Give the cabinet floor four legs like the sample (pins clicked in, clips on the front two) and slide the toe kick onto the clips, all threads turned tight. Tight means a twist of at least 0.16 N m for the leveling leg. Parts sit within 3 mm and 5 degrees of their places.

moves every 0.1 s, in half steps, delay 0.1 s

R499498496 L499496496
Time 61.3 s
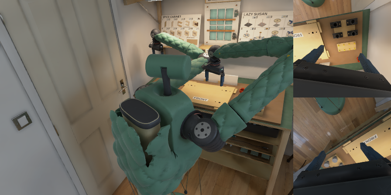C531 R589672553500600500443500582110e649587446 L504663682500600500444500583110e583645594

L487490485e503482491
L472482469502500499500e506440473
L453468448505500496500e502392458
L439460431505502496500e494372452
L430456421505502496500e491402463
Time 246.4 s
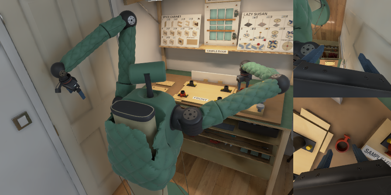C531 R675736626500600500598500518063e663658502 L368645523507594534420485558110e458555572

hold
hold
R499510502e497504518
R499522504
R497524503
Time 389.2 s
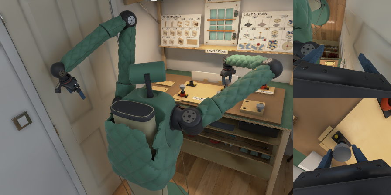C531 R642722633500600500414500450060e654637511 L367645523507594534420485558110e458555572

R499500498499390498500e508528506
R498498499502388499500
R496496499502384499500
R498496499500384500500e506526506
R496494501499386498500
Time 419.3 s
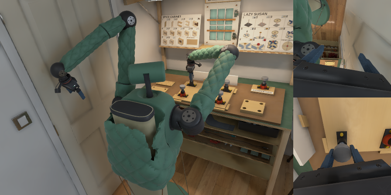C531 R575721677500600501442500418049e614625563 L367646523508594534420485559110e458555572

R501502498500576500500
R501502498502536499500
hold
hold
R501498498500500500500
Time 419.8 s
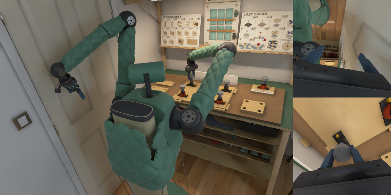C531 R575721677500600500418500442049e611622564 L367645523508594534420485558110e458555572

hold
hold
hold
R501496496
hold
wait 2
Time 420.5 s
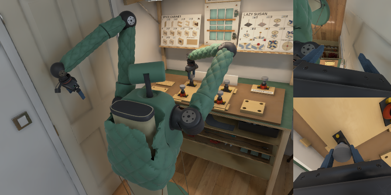C531 R575721677500600500418500442049e611621564 L367645523508594534420485559110e458555572

hold
R499496498500500500511
hold
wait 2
R501498498500480500500
R501502498502436499500
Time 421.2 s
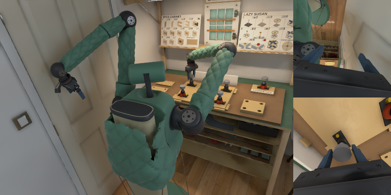C531 R575720677500600500418500442060e611621564 L367645523508594534420485559110e458555572

R501504496502400499500
R501502496500388500500
R501498498500386500500
R501498498500384500500
R499496496499386498500e515540508
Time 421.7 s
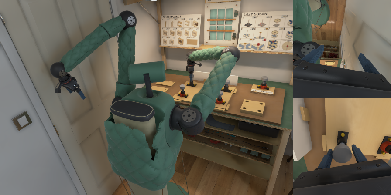C531 R576721677500600500485500401060e618630563 L367645523508594534420485559110e458555572

R499496498501386498500
R499496496502386499500
R501498498500386500500
R501496498500386500500e511538507
R501498498500384500500
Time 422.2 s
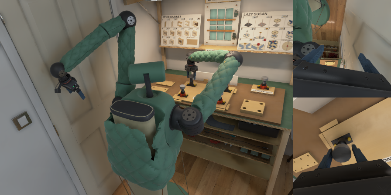C531 R575721677500600501576500435060e623639563 L367646523508594534420485559110e458555572

R499496496500384500500
R499498496500386500500
R499496498500384500500e506532506
R501498498500384500500
R499496498502386499500
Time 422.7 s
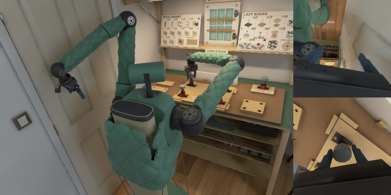C531 R576721677500600500594500533060e626647563 L367645523508594534420485559110e458555572

R499496498500384500500
R499496498500386500500e500524508
R501496498500386500500
R501496496502388499500
R501498496500384500500
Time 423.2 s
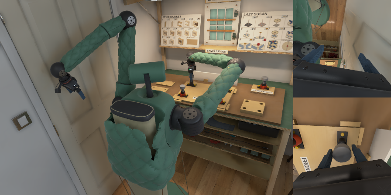C531 R576721678500600500521500598060e628652563 L367645523508594534420485559110e458555572

R501496498499384498500
R499496498499384498500e497520509
R499498498500384500500
R499496498500384500500
R501496498500384500500
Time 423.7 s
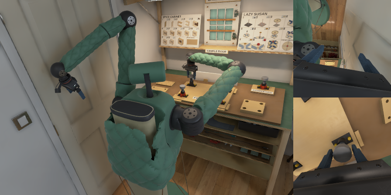C531 R576721677500600500421500561060e630658563 L367645523508594534420485559110e458555572

R499496496500384500500e499518504
R499498496500406500500
R499496498500450500500
hold
hold
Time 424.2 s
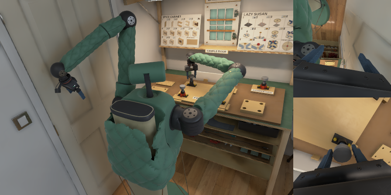C531 R576721677500600500400500491060e630661563 L367645523508594534420485559110e458555572

R499498496502500499500
hold
hold
R500496500
R500496500500500500460
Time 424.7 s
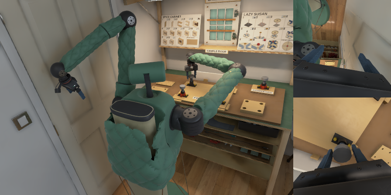C531 R575721677500600501400500491060e630661563 L367645523508594534420485559110e458555572

R499496498500500500460
R499496498500500500460
R499496498500500500460
R501496498500500500490
R501496498500500500490
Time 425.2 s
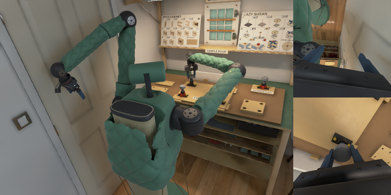C531 R575721678500600500400500491048e630661563 L367645523508594534420485559110e458555572

R501498498500504500490
R499500498500516500500
R499502496500534500500
R499504498500566500500
R501504498500594500500
R501504498500612500500e493490504
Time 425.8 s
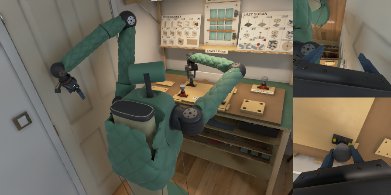C531 R575721678500600501401500515048e630660564 L367645523508594534420485559110e458555572

R501504498500614500500
R499504498500612500500
R499504498501612502500
R501504498501614502500e493490504
R501504498501614502500
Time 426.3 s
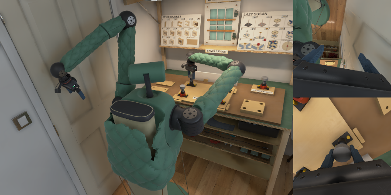C531 R575721678500600500459500591048e629656564 L367646523508594534420485559110e458555572

R499504498502614499500
R499504498502614499500
R499504498502614501500e493488504
R501504498502612501500
R501504498502614499500
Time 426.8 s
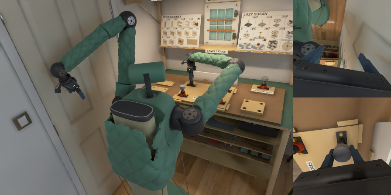C531 R575721678500600500562500578048e627650563 L367645523508594534420485559110e458555572

R501504498502614499500e489484505
R501504498502612499500
R501504498502616499500
R501504498502614499500e487480504
R501504498502612499500
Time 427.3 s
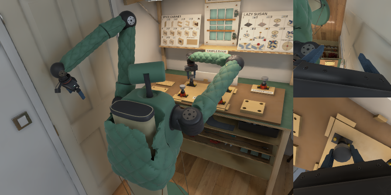C531 R575721678500600500599500489048e625643563 L367646523508594534420485559110e458555572

R501504498502612499500
R501504498502612499500
R501504498502614499500e481474506
R501504498502612499500
R501504498500614500500
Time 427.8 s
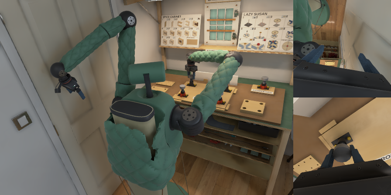C531 R575721678500600500553500415048e622638563 L367645523508594534420485558110e458555572

R501504498500612500500
R501504498502614499500e474472510
R501504496502616499500
R501504498500616500500
R501504498500604500500
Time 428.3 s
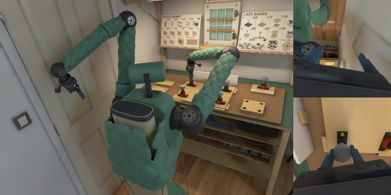C531 R575721678500600500457500410048e616628564 L367645523508594534420485558110e458555572

R501504498500566500500
R501504498502530499500
hold
hold
R501498498500500500500
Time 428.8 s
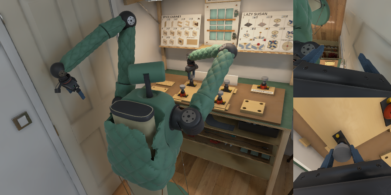C531 R575721678500600500419500442048e613624564 L367646523508594534420485559110e459555572

hold
hold
hold
R501496496
R501496496500500500500
hold
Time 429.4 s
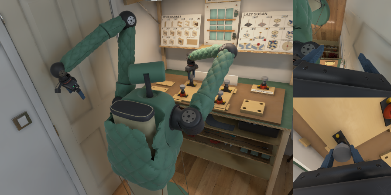C531 R575721678500600500419500442048e613624564 L367645523508594534420485559110e458555572

hold
R499496498500500500512
hold
hold
hold
hold
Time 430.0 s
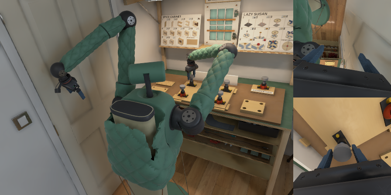C531 R575721678500600500419500442060e613624564 L367645523508594534420485559110e458555572

R501500496502472499500
R501502496502428499500
R501502496502398499500
R501500498500390500500
R501498498499388498500
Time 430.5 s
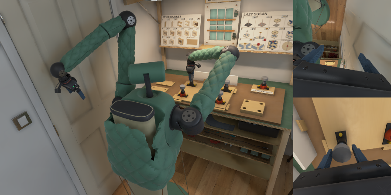C531 R575722677500600501459501409060e616628563 L367645523508594534420485559110e458555572

R499498498500388500500
R499496498500386500500e516540505
R501496498500386500500
R499496498502386499500
R501500496502390499500
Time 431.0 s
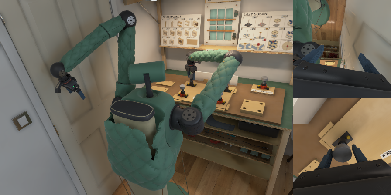C531 R575722678500600500564500423060e623639563 L367646523508594534420485559110e458555572

R499498496500390500500
R499496498500386500500e506532506
R501496498500390500500
R501496498500388500500
R499496496500388500500
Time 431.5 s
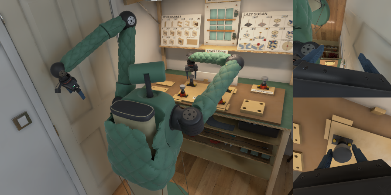C531 R575722678500600500600500502060e625645563 L367645523508594534420485559110e458555572

R499496498502388499500
R499496498502388499500e504524505
R501498498500386500500
R499496498500388500500
R499498498500390500500
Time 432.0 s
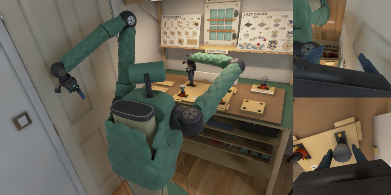C531 R575721678500600500552500586060e628651563 L367645523508594534420485559110e458555572

R499496496500388500500
R501496496500386500500e500520506
R501496498502386499500
R501496498501388498500
R501498496499390498500
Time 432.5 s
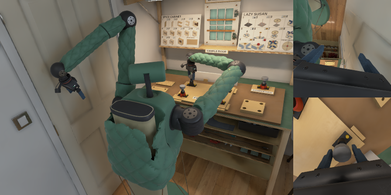C531 R575721678500600501447499585060e630657563 L367645523508594534420485559110e458555572

R499496498500388500500
R499498498500416500500
R499498498500460500500
hold
hold
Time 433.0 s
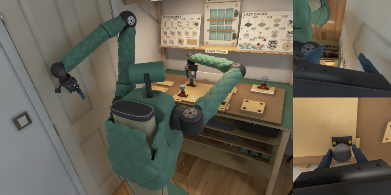C531 R575721678500600500409500541060e630660563 L367645523508594534420485559110e458555572

R499496498500500500460
R499496498500500500460
R501496498500500500460
R501496496500500500460
R501496496500500500490
R499498498502510499490
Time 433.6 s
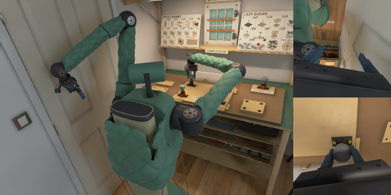C531 R575721678500600500409500541049e630660564 L367645523508594534420485559110e458555572

R499502498500526500490e494498506
R499502498500554500500
R499504498500584500500
R499504498500604500500
R499504498500608500500
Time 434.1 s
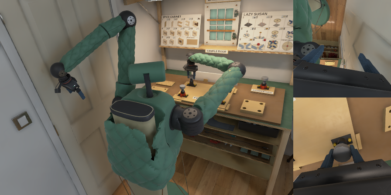C531 R575721678500600500436500577049e629658564 L367646523508594534420485559110e458555572

R499504498500610500500e491488505
R499504498500612500500
R499504498500612500500
R499504498502612499500
R499504498502610499500e491486505
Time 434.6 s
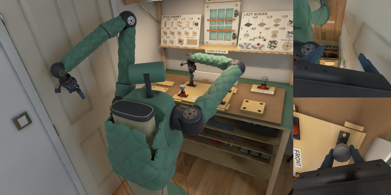C531 R575721678500600500528500596049e628653563 L367645523508594534420485558110e458555572

R499504498501608502500
R499504498501610502500
R499504498502612499500
R499504498502608499500e489484505
R499504498502610501500
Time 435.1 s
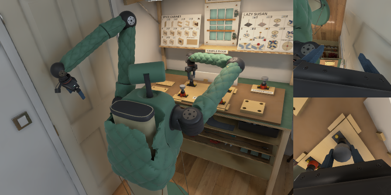C531 R575722677500600500595500531049e626648563 L367646523508594534420485558110e458555572

R499504498502610499500
R499504498502612499500e485480507
R499504498501610502500
R501504498500608500500
R501504498502610499500
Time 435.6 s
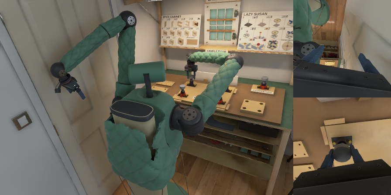C531 R575722678500600500585500447049e624642563 L367645523508594534420485559110e458555572

R501504498502612499500e483476505
R501504498502612499500
R501504498502610499500
R501504498502610499500
R501504498502612499500e475472508
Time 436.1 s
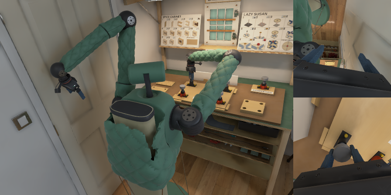C531 R575722678500600500494500400049e619633564 L367646523508594534420485558110e458555572

R501504498500610500500
R501504498502612499500
R501502498502584499500
R501502498502542499500
hold
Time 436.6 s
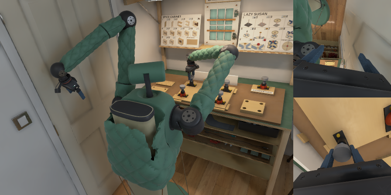C531 R575722678500600500423500436049e615626564 L367646523508594534420485559110e458555572

hold
R501496496500500500500
hold
hold
hold
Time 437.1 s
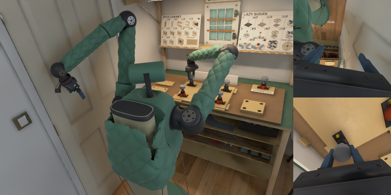C531 R575722678500600500420500440049e614626564 L367645524508594534420485559110e458555572

hold
R499496498500500500511
hold
hold
hold
R501500498502480499500
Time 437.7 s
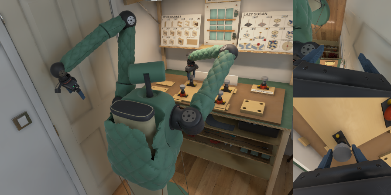C531 R575722678500600500420500440060e614626564 L367645523508594534420485559110e458555572

R501502498502436499500
R501502496500402500500
R503500497500388500500
R501498498500386500500
R499496496500386500500
